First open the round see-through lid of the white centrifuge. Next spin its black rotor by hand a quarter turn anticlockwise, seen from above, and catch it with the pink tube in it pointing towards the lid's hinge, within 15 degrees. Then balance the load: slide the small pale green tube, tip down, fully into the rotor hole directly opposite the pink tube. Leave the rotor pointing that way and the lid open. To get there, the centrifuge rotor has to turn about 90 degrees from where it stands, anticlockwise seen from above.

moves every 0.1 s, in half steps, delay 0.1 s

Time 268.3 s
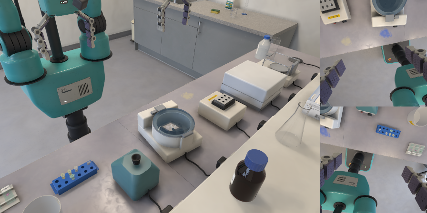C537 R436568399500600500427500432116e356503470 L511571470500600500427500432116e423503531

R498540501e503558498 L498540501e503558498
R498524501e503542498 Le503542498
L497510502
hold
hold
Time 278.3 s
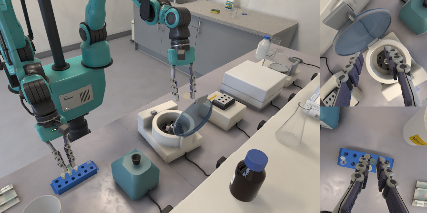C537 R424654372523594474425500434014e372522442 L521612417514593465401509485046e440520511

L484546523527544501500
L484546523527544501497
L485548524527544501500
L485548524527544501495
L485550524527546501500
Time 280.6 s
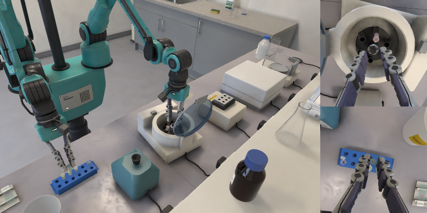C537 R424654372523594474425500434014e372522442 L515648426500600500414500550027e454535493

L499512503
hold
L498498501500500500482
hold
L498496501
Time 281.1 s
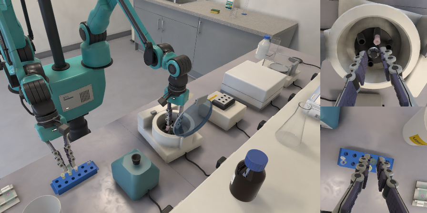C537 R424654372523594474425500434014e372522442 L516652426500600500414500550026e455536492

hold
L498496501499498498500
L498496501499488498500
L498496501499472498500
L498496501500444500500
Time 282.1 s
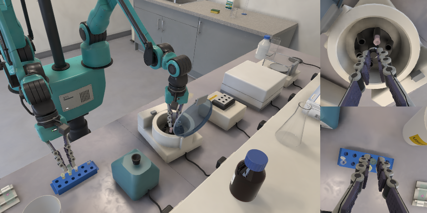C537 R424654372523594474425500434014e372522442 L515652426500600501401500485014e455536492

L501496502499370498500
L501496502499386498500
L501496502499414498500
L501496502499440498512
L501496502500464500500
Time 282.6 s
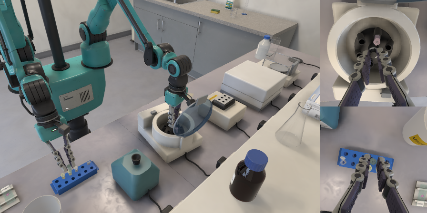C537 R424654372523594474425500434014e372522442 L515652426500600501440501420014e455536492

hold
hold
hold
hold
hold
R510474508 L498474501
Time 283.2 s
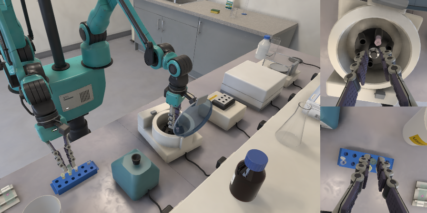C537 R424654372523594474425500434014e372522442 L516652426500600501450501413026e455537492

R523448516 L498446501
R539414527 L498408504
R551394538500500500500 L503382512499500498504
R568390549501500502500 L517376534
R583398558504502502500 L537386560499500498510
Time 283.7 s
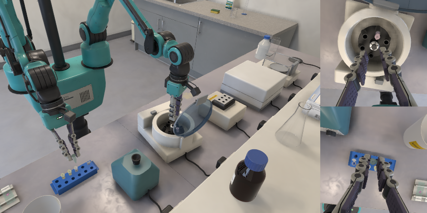C537 R430642376522594475425500434014e369518451 L516638426500600501450501413026e452532495

R598418565505502504500 L555412588
R610438574509504506500 L569436605500500500506
R618462578512504507500 L576454620
R622478580513506508500 L578462623500500500505
R623490582513506508500 L578464626
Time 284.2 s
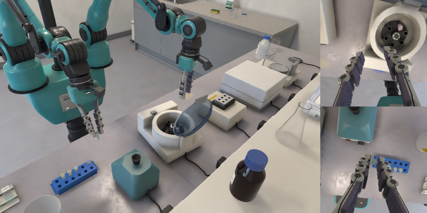C537 R450628389517596479423500436014e368516459 L528623444500600500450500413045e450526506

R621494583514506510500 L577466624500500500506
R621496583514504510500 L577466624
R620496581514504510500 L577466624502500499505
R620498581514504510500 L576466623
R620498581515506509500 L572466618
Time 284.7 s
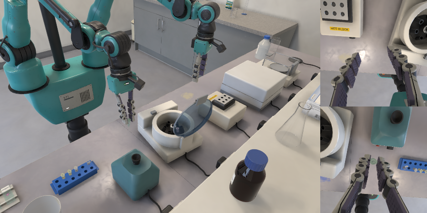C537 R475628404509599487421499439014e382521458 L544617468500600500450500413058e453524515

R620498581515506509500 L560472599
R620500581515506509500 L544478574
R616512579513504508500 L524486544
R612530572512504507500 L511490521502500499503
R598558562508504504500
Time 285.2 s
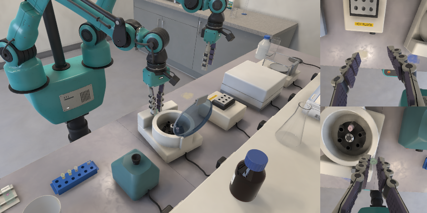C537 R499629420502600496419499442014e401531457 L554613484500600500450500414058e456525521

R581578550 L498496501500500500500
R555582536503500501500 L496496501
R529570526
R510544515
hold
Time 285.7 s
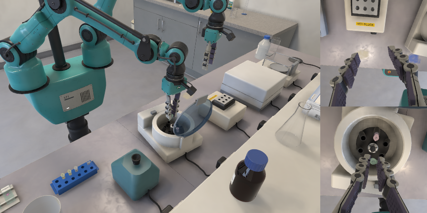C537 R513643429500600499418499443014e415545457 L555613485500600500450500414061e457525521

R497506502
hold
hold
L498496501
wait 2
L496496501
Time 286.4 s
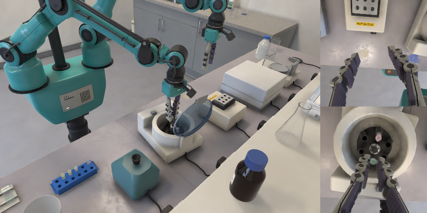C537 R513645429500600499418499442014e416547457 L554613485500600500450500414061e457525521

R494496499 L494496499
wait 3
R497496499
hold
hold
R498504504500506500500
R496512508500510500500
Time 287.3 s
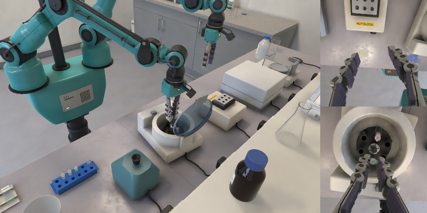C537 R513645429500600499418499442014e416546457 L554613485500600500450500414061e456525521

R495520510500510500500
R492524510
R492524510
R491524508
R493522507
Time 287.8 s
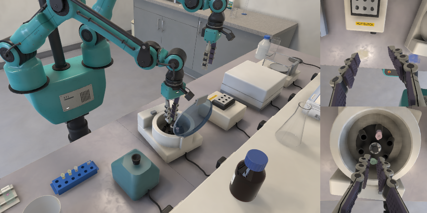C537 R512649431500600499416499446014e417547457 L554613485500600500450500414061e456525521

R493518504
R495512503 L497496499
hold
hold
hold
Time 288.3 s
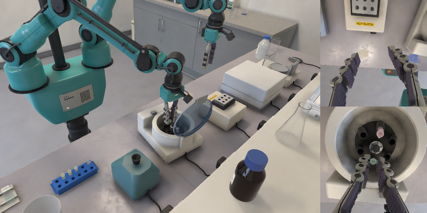C537 R511652432500600499415499447014e418548457 L554613485500600500450500414061e456525521

R497500499500500500513
hold
hold
hold
R497484502
R497466502
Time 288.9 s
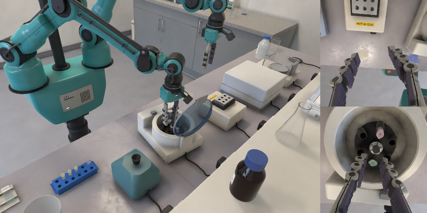C537 R511653432499600499415499447027e418548457 L554613485500600500450500414061e456525521

R495440503500500500506
R491414508
R480400525500500500531
R464398547
R450406569499500498535
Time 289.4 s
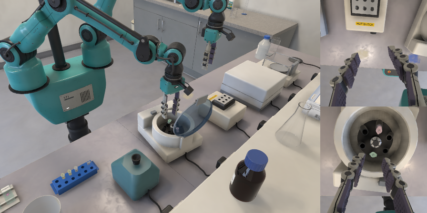C537 R511642433499600499415499447045e414543459 L554613485500600500450500414061e456525521

R439418583
R440430580500500500520
R448446567
R463462546
R479478526
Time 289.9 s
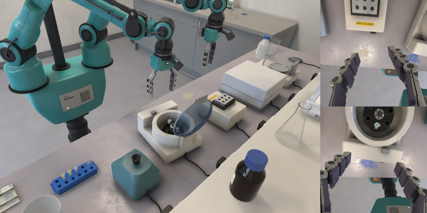C537 R501626447500600498415499447090e402530466 L554613485500600500450500414061e456525521

hold
hold
hold
hold
hold
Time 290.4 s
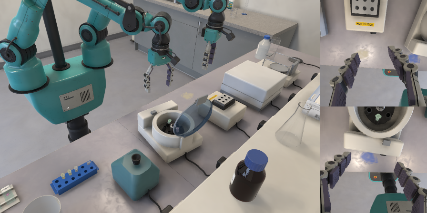C537 R499624450499600499415499447090e399528468 L554613485500600500450500414061e457525521

hold
hold
hold
hold
hold
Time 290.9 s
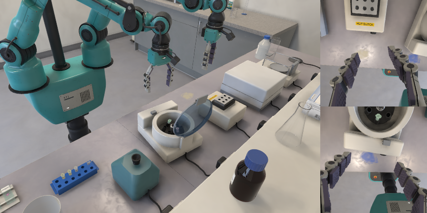C537 R499624450499600499415499447090e399528468 L554613485500600500450500414061e456525521

done
